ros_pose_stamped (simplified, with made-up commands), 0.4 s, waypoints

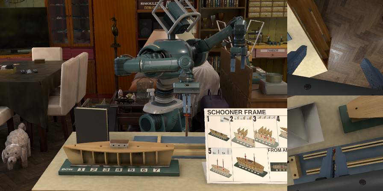R 456 -485 223, 23 -30 -92, -80 -60 0, 5. L 405 101 317, 0 0 -100, 0 100 0, 110. Base. Camera 1262 -1717 667, -63 74 -25, 76 65 -2
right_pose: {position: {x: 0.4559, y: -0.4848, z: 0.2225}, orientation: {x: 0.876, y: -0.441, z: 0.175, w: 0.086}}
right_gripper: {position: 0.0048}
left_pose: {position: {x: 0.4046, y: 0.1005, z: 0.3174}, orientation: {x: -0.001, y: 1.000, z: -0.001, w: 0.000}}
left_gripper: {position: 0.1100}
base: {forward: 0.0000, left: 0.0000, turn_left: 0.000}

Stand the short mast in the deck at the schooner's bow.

right_pose: {position: {x: 0.3732, y: -0.6057, z: 0.2477}, orientation: {x: 0.877, y: -0.440, z: 0.174, w: 0.086}}
right_gripper: {position: 0.0000}
